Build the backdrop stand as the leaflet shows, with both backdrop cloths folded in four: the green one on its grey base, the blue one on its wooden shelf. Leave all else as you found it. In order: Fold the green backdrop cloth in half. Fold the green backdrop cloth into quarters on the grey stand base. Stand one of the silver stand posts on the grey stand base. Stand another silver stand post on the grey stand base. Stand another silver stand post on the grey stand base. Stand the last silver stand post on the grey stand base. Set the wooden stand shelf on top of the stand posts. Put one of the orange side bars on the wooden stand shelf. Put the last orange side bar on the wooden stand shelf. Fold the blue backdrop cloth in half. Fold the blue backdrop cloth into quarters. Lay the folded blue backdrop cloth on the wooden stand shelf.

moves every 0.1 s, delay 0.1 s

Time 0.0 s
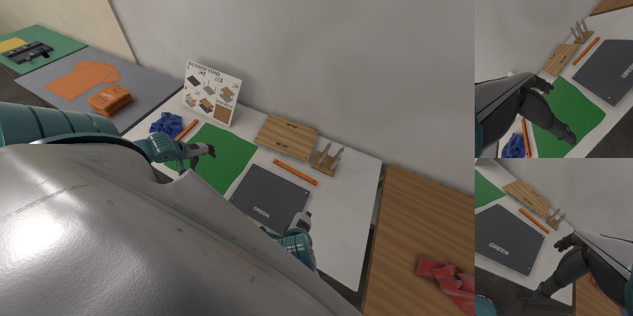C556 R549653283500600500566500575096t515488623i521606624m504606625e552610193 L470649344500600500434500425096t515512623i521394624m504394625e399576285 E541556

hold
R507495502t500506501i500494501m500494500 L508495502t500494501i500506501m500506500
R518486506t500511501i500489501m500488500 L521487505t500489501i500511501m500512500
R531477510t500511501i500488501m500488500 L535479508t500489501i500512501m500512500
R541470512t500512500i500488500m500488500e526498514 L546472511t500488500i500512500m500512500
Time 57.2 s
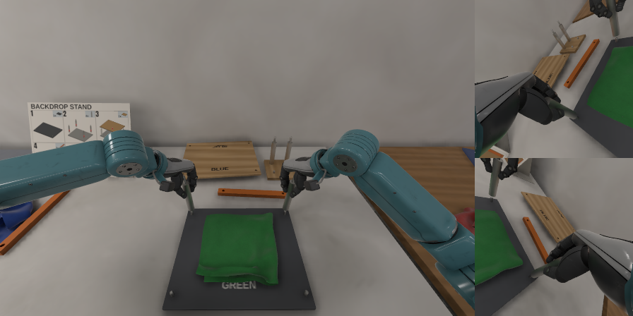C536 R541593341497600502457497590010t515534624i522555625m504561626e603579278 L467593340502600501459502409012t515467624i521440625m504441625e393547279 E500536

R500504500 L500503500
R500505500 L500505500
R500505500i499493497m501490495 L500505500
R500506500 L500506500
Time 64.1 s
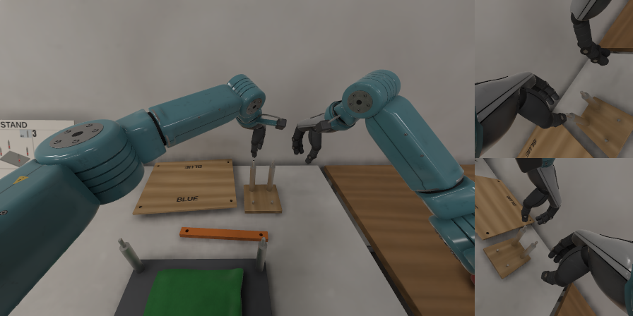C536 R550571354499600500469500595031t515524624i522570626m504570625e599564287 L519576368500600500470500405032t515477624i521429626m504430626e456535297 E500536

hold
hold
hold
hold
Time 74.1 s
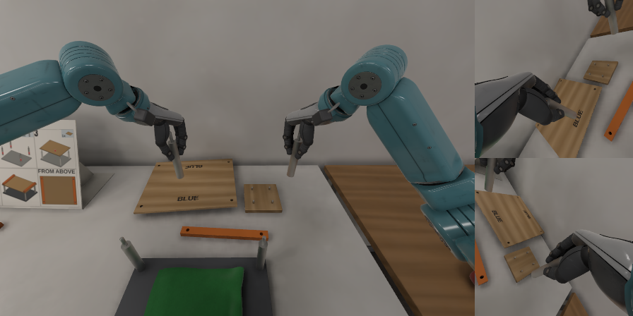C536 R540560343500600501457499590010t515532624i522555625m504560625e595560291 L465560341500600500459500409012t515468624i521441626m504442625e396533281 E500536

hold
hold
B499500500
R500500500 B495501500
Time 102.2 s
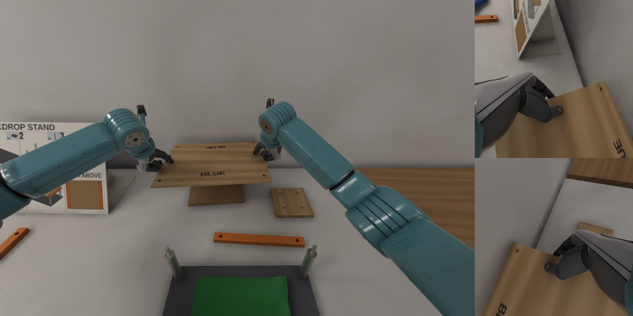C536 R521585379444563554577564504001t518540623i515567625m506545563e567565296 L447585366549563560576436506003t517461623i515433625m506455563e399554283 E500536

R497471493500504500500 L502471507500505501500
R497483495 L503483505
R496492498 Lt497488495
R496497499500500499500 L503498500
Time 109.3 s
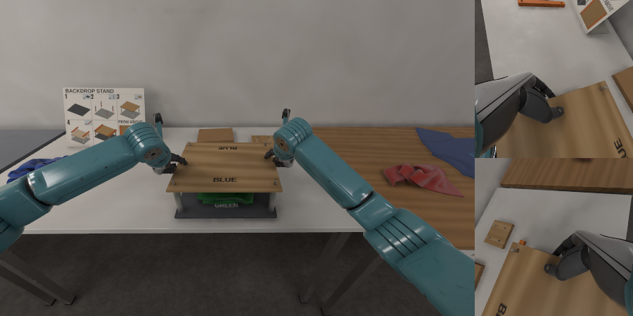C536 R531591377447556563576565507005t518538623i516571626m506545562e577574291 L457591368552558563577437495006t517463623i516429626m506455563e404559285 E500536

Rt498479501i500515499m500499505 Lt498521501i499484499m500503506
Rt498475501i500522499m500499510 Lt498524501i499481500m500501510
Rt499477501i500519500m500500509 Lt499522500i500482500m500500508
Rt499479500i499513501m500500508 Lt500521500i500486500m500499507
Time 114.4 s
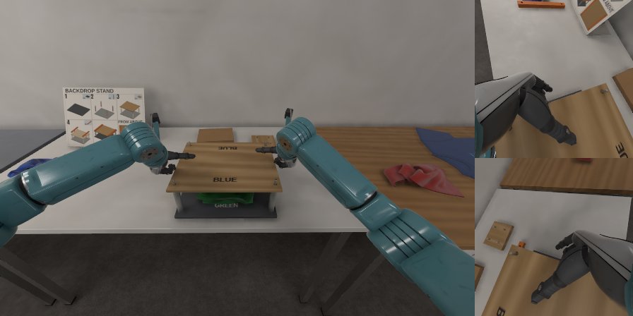C536 R534591377447556563576564507072t515488623i515605624m506543574e579574291 L455591368552558563577437495071t515512623i515396624m505457575e402557284 E500536

R514477500 L486477500
R512467500 L488468500
R509464500 L491464500
R506468500 L494468500
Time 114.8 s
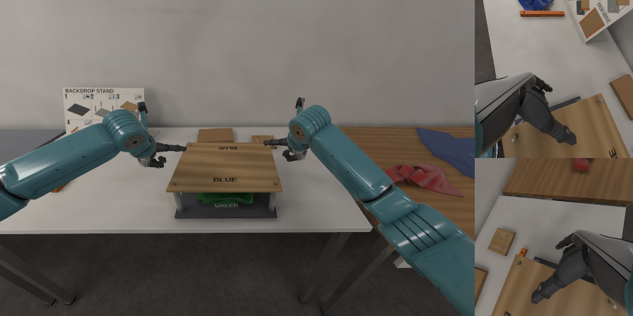C536 R540582377447556564576564507072t515488623i515605624m506543574e583570292 L449582368552558564577437495071t515512623i515396624m506457575e398554283 E500536

R504478501 L496478500
L498491500
R500498500
hold
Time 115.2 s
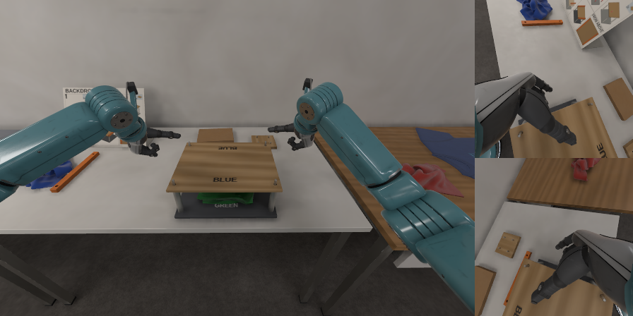C536 R542572378447556564576564507072t515488623i515605624m506543574e583565294 L447572368552558563577437494071t515512623i515396624m506457575e398550283 E500536

L500500500
hold
Lm500500502
Li502498499m499497517
Li504498500m498483538
Li505498500m498452546
Lm499441532
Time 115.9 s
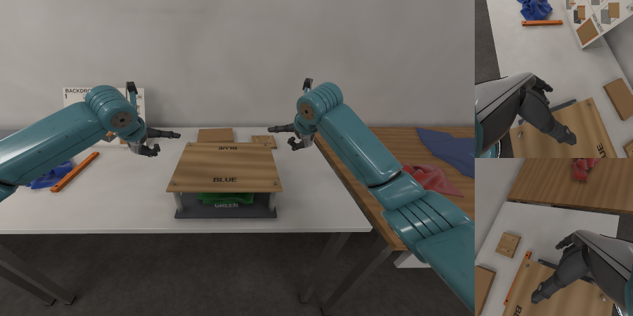C536 R542572377447556564576564507072t515488623i515605624m506543574e583565294 L447572368552558563577437494071t515512623i517397625m505454593e398550283 E500536

hold
Lm500477501
Li501500500
hold
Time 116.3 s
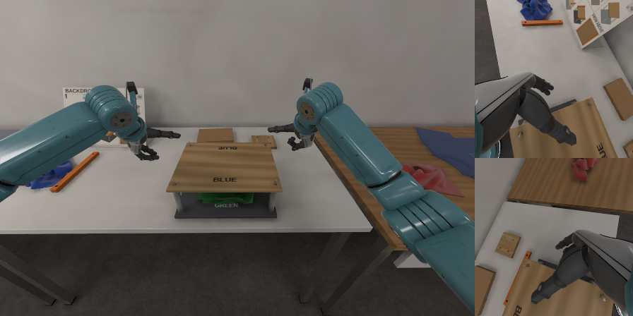C536 R542572377447556564576564507072t515488623i515605624m506543574e583565294 L447572368552558563577437494096t515512623i521394624m504396626e398550283 E500536

hold
Ri501500500m500501508
Ri503500500m498510530
Ri505501501m498538547
Ri505501501m498559541
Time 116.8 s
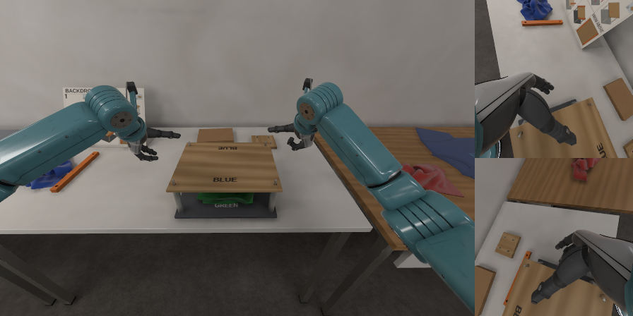C536 R542572377447556564576564507072t515488623i516605624m506544585e583565294 L447572368552558563577437494096t515512623i521394624m504394626e398550283 E500536

Rm500553521
Rm501526503
Rm500511499
hold
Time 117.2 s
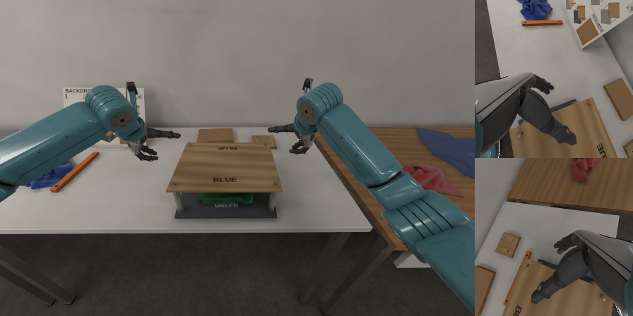C536 R542572377447556564576564507096t515488623i521605625m504602626e583565294 L447572368552558563577437494096t515512623i521394624m504394626e398550283 E500536

hold
R504500499500497498500t500501500i500498500m500498500 L498500499501506505500t500494502i500505501m500502500
R509500497500493496500t500507501i500493500m500491500 L496499497502513511500t500487502i500511501m500507500e493493495
R513500496499490494500t500512501i500489500m500488500 L494498495502519515500t500483502i500515501m500512500
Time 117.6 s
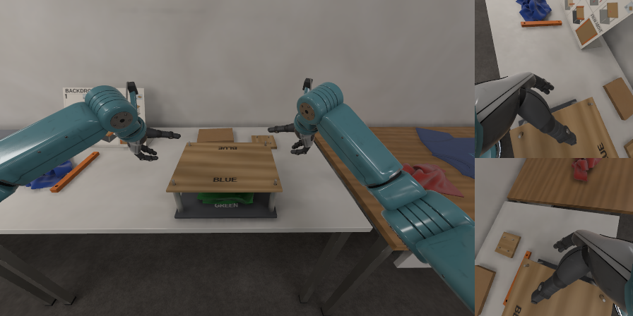C536 R542572377446556563577564509096t515488623i521603625m504606625e583565294 L446572368552559562579439492096t515511623i521396625m504394626e398550283 E500536

R515500495499488492500t500515501m500488500 L493498493502523519500t500487500i500512500m500511500
R516499495499487491500t500513500i500490499m500488500 L491499493502525521500t500491500i500511500m500511500
R516499495499486492500t500513500i500488500m500488500e519494495 L492499494502526521500t500490500i500511500m500511500
R516499495499486492500t500514500i500487500m500488500 L492499494503525521500t500487500i500512500m500512500
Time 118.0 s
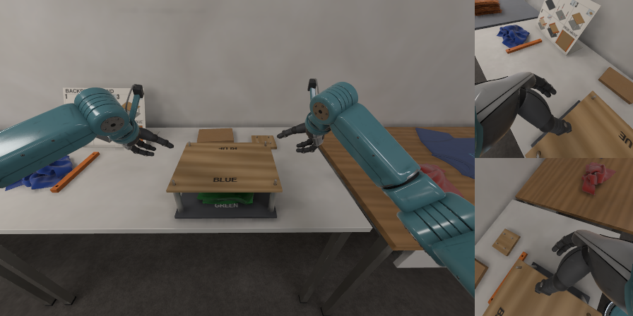C536 R548572375443563553581555521073t515503624i521591625m504591625e590564292 L443572365552571547585462463069t515494625i521412625m504407626e393547280 E500536

R516500495500486491500t500512500i500489500m500488500 L493498493503525521500i500510500m500512500
R516499495500486491500i500496500m500498500 L493499493502526521500t500498500i500505500m500511500
R516500495499487492500t500499500i500499500m500499500 L493499493502526521500t500498500i500503500m500506500e490492490
R516499495499487492500t500498500i500499500m500499500 L494499493503526521500t500499499i500503499m500501499
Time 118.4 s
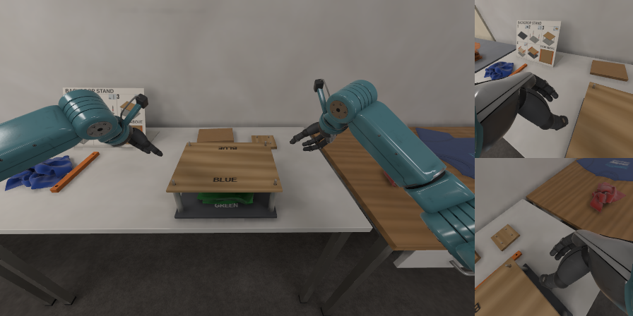C536 R555572372442571540581545538045t515517624i521577625m504578625e597562289 L440572361542585531572489432044t515483625i521425626m504422626e389545276 E500536

R516500495499486492500t500510498i500492499m500494499 L494499492503526521500t501488498i500508499m500502499
R516500495499486491500t500502500i500498500m500498500 L494499492503526521500t500499500i500501500m500501500
R516500495499487491500t500506500i500496500m500498500 L494499492502525521500t500493499i500504500m500505500
R515499495499487492500t500497501i500503501 L494499492502526520500t499504501i500496501m500501501
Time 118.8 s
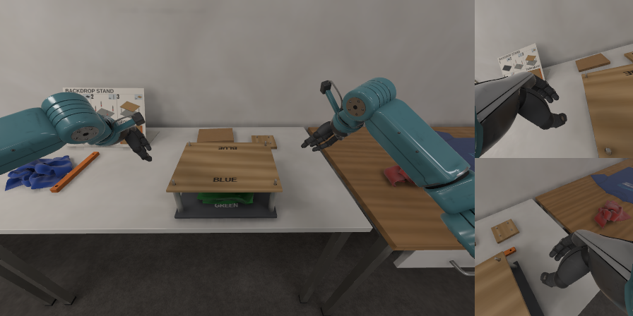C536 R562572370445579527577535553037t515522624i521573625m504575625e602560287 L436572358524594522541511409034t516477624i521430625m504425625e385542271 E500536

R516499495499486492500 L494500492502526519500
R516500494499485491500t500497500 L493500491502528516500i500496500m500498500
R518500494499485490500 L491501490500530513500t500502500
R518499494499484490500 L489501490498531508500e489495483
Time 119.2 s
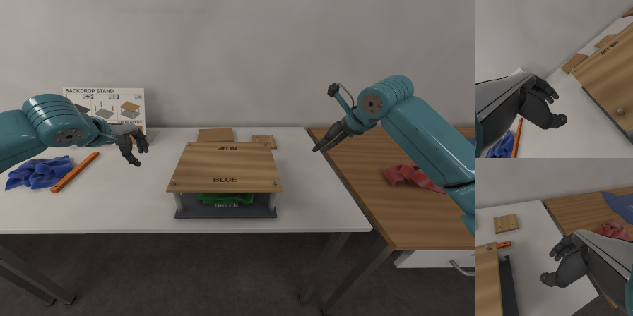C536 R569572367451586515568527568041t515519624i521575626m504575625e607558285 L433572354505598520498520402039t515480625i521427626m504426626e382541266 E500536

R519500493499483489500 L489502490497532505500
R519500493499483489500 L489501490497533504500
R519500493499483489500 L489501490497533503500
R519500493499483489500 L489501490496533503500
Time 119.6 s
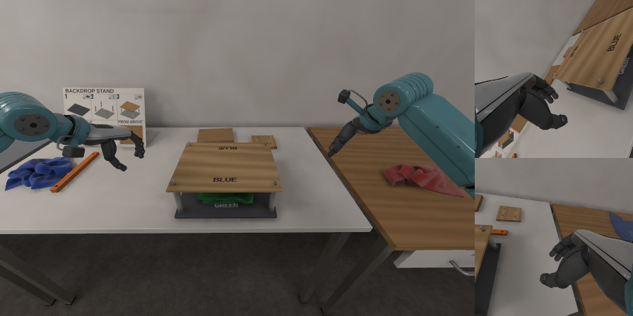C536 R577573364463593503553518583042t515518624i521575626m504575625e611556282 L429573349504599515452515414040t515481624i521426625m504425625e378540261 E500536

R519500493499482489500 L490501490496534504500
R519500493499482490500 L491502490496534504500
R519500493499483490500e510493492 L490502490496534504500
R518500492499483489500e510493491 L490501490496533504500
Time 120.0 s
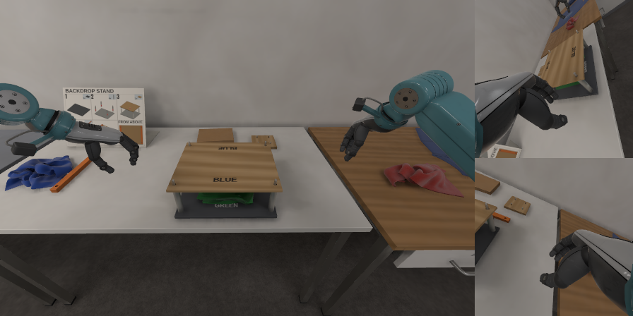C536 R586573360479598494532512594042t515518624i521575626m504575625e615554279 L424573345504600507416508446040t515481624i521426625m504425625e380542264 E500536

R518500492499484489500 L491501491497532504500
R515501494499486491500 L492501492497527503500
R511501495499489493500 L494501494497521503500
R506500497 L496501497498512502500
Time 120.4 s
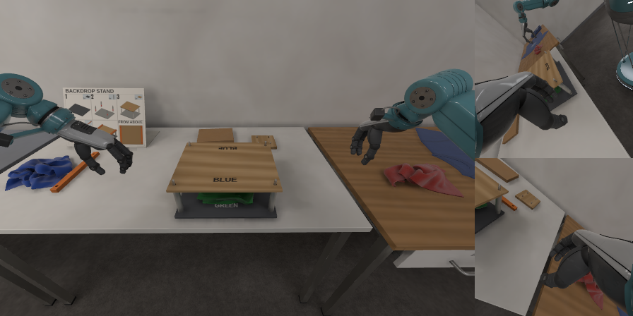C536 R594573357496599490510510599042t515518624i521575626m504575625e619551276 L420574341502600502401502489040t515481624i521426625m504425625e386541273 E500536

R502500499500498499500
L500500499500500501500
hold
R500500500
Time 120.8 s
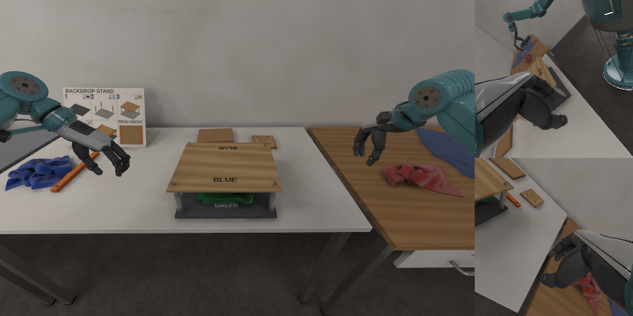C536 R596573356500599490505510599042t515518624i521575626m504575625e620551275 L419574340501600500400501499040t515481624i521426625m504425625e388541275 E500536

hold
B503504500
B508510500
B514517500
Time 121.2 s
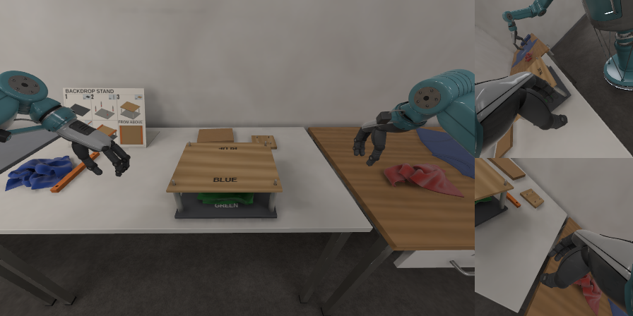C536 R596573356499599490505510599042t515518624i521575626m504575625e619551275 L419574340500600500400500499040t515481624i521426625m504425625e388541275 E500536

B519524500
L499501501 B524530501
B528536501
B532540500
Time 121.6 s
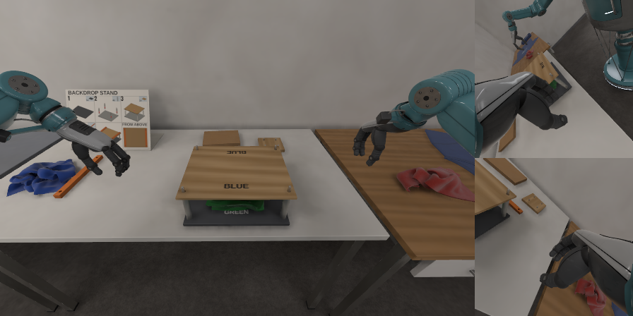C536 R596573356499599490505510599042t515518624i521575626m504575625e619551275 L419574340500600500400500499040t515481624i521426625m504425625e388541275 E500536

B536544500
B538548501
B540551501
B541552501
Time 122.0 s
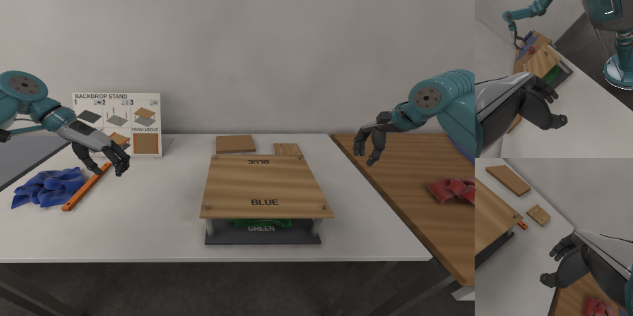C536 R596573356499599490505510599042t515518624i521575626m504575625e619551275 L419574340500600500400500499040t515481624i521426625m504425625e388541275 E500536

B541552501
B541552500
B541551500
B539549501
